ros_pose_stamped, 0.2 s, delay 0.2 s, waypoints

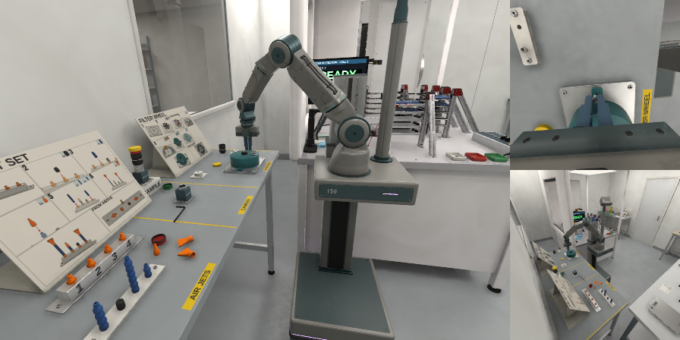R -150 -461 59, -1 0 -100, 3 100 -1, 8. Base. Camera 1064 -143 420, -91 -22 -35, -22 98 -5
pose: {position: {x: -0.1496, y: -0.4615, z: 0.0585}, orientation: {x: -0.016, y: -1.000, z: 0.002, w: 0.006}}
gripper: {position: 0.0078}
base: {forward: 0.0000, left: 0.0000, turn_left: 0.000}

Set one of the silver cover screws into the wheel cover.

pose: {position: {x: -0.1472, y: -0.4596, z: 0.0554}, orientation: {x: -0.015, y: -1.000, z: 0.001, w: 0.004}}
gripper: {position: 0.0000}
base: {forward: 0.0001, left: 0.0000, turn_left: 0.001}
